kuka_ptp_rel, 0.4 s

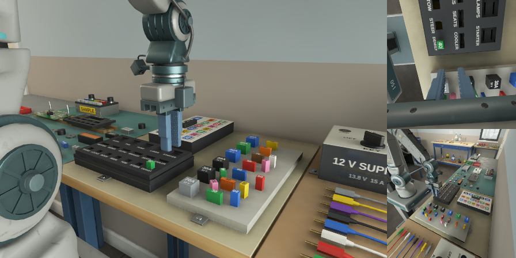R joints -18 1 -14 135 0 44 94, 374 26 97, 1 0 -100, 100 1 1, 21. Torso joints 475. Base. Camera -12 -294 275, 79 54 -29, 57 -82 0

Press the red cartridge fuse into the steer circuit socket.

PTP_REL {A1 8.76, A2 5.76, A3 -6.17, A4 -6.32, A5 3.11, A6 1.05, A7 -16.98}
